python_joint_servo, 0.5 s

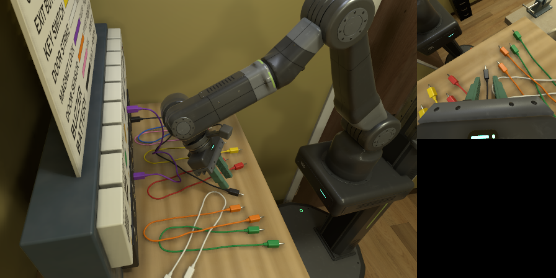R joints -3 46 69 21 94 -146, 525 45 50, -48 34 -81, 57 82 0, 28. Torso joints 475. Camera 746 486 643, -26 -69 -68, -96 29 7
arm.servo_j([-0.054, 0.799, 1.209, 0.371, 1.649, -2.554])
arm.gripper.move(0.028)
torso.move(0.475)

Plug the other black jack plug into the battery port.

arm.servo_j([-0.085, 0.801, 1.298, 0.371, 1.546, -2.576])
